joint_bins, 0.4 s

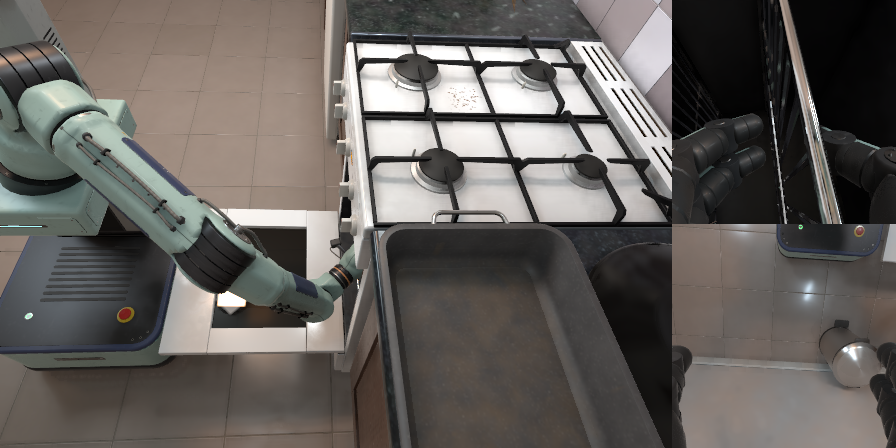R joints -21 12 -3 98 -47 93 -94, 500 -190 1018, 0 0 -100, 0 100 0, 152, tips 0 -92 177, 15 90 178, -15 90 178. L joints 50 89 -40 70 -114 85 -29, 64 889 555, -65 74 14, 9 -10 99, 34, tips 0 29 176, 15 -27 178, -15 -28 178. Torso joints 354. Camera 613 672 1379, -56 7 -82, 4 100 5

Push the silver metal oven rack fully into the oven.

128 128 128 129 128 127 129 255 128 128 128 128 128 128 128 128 128 109 125 136 167 125 142 148 67 128 129 128 128 127 128 128 127 128 129
